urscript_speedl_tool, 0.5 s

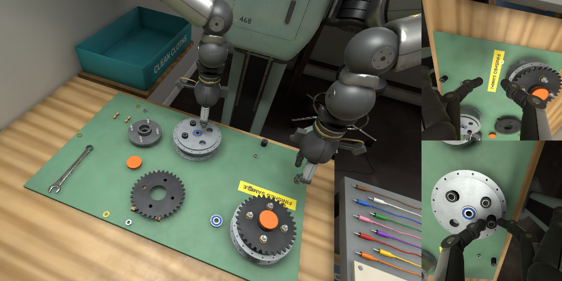R 35 538 551, 0 100 1, 11 -1 99, 20, tips 0 -21 145, 23 102 129, 0 17 147, -23 103 129. L 272 481 333, 0 100 1, -26 1 -97, 32, tips 0 26 145, 23 -103 129, 0 -24 146, -23 -100 132. Base. Camera 626, 8 76 65, 99 -10 0

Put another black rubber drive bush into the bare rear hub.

speedl(in_tool([0.000, 0.000, 0.001, 0.00, 0.00, 0.00]), a=5) # right
rq_move(254) # right
set_thumb([0.000, 0.030, -0.013]) # right
set_index([0.000, -0.013, 0.010]) # right
set_middle([0.000, -0.049, -0.024]) # right
set_ring([0.000, -0.010, 0.007]) # right
speedl(in_tool([0.000, 0.000, 0.000, 0.00, 0.00, 0.00]), a=5) # left
rq_move(191) # left
set_thumb([0.000, 0.000, 0.000]) # left
set_index([0.000, 0.000, 0.000]) # left
set_middle([0.000, 0.000, 0.000]) # left
set_ring([0.000, 0.000, 0.000]) # left
set_base([0.000, 0.000, 0.000])
